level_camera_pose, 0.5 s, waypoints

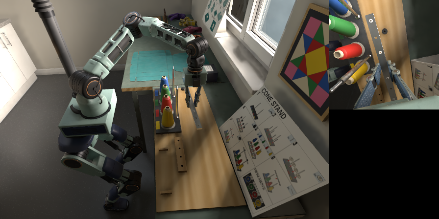R 115 584 683, 0 100 0, 99 0 10, 23. Base. Camera 727, -2 67 74, 100 3 0
R529646421500600500599500510023 B500500500

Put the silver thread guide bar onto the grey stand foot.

R521615444500600501600500507013
